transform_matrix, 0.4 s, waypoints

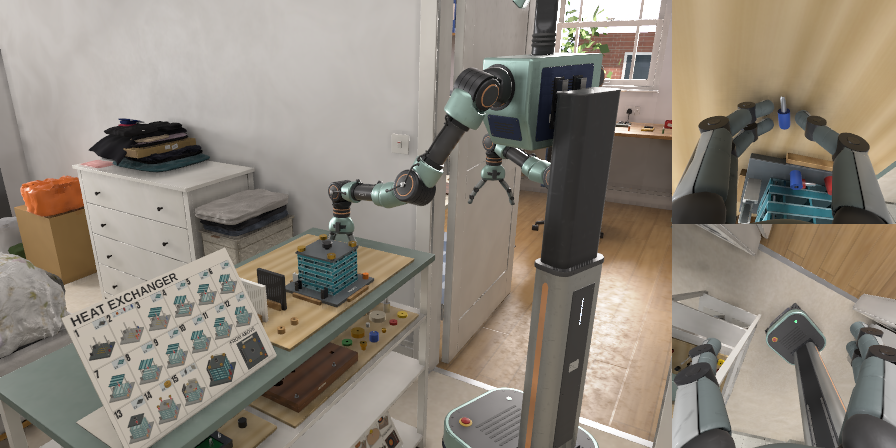R 385 -210 127, -1 0 -100, -64 -77 0, 126, tips 0 -80 143, 12 78 144, -12 79 144. L 467 438 27, -6 7 -100, -81 -58 0, 23, tips 0 21 146, 12 -19 146, -12 -19 147. Base. Camera -981 1359 759, 80 -50 -33, -54 -84 -3
right matrix: 0.766 -0.643 -0.005 0.385 -0.643 -0.766 0.001 -0.210 -0.004 0.003 -1.000 0.127; gripper: 0.126; thumb: 0.000 -0.080 0.143; index: 0.012 0.078 0.144; middle: -0.012 0.079 0.144
left matrix: 0.582 -0.811 -0.055 0.467 -0.808 -0.584 0.069 0.438 -0.089 0.004 -0.996 0.027; gripper: 0.023; thumb: 0.000 0.021 0.146; index: 0.012 -0.019 0.146; middle: -0.012 -0.019 0.147
base: 0.000 0.000 0.000

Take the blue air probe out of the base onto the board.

right matrix: 0.766 -0.643 -0.005 0.385 -0.643 -0.766 0.001 -0.209 -0.005 0.003 -1.000 0.127; thumb: 0.000 -0.079 0.143; index: 0.012 0.079 0.144
left matrix: 0.582 -0.811 -0.056 0.467 -0.808 -0.585 0.070 0.439 -0.089 0.004 -0.996 0.028; gripper: 0.027; index: 0.012 -0.025 0.147; middle: -0.012 -0.020 0.147
